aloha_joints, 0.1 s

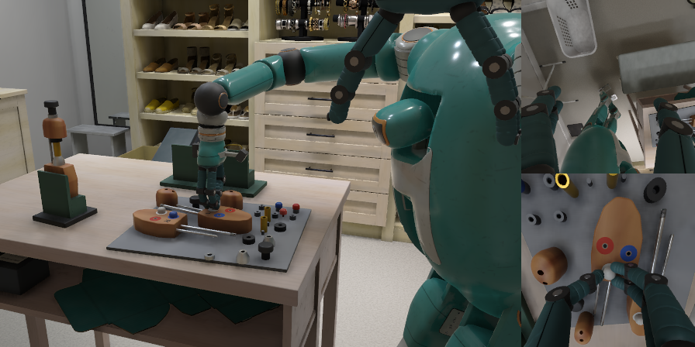R joints 79 54 -72 91 83 -82 -16, 503 -195 62, 0 0 -100, 36 93 0, 8, tips 0 -14 145, 12 11 146, -12 12 147. L joints 107 113 -67 111 -62 111 -7, 300 437 382, -1 0 -100, 82 -58 -1, 126, tips 0 75 145, 12 -74 147, -12 -74 147. Torso joints 475. Base. Camera 467 852 466, -6 -95 -31, -100 7 0
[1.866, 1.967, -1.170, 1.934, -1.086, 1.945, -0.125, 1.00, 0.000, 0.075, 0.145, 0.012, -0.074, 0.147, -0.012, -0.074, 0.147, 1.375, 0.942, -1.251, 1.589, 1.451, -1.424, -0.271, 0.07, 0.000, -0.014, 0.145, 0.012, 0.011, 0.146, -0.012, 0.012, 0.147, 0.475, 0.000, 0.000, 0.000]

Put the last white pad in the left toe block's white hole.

[1.866, 1.967, -1.170, 1.934, -1.086, 1.945, -0.125, 1.00, 0.000, 0.075, 0.145, 0.012, -0.074, 0.147, -0.012, -0.074, 0.147, 1.374, 0.942, -1.250, 1.589, 1.450, -1.425, -0.262, 0.07, 0.000, -0.015, 0.145, 0.012, 0.013, 0.146, -0.012, 0.014, 0.147, 0.475, 0.000, 0.000, 0.000]
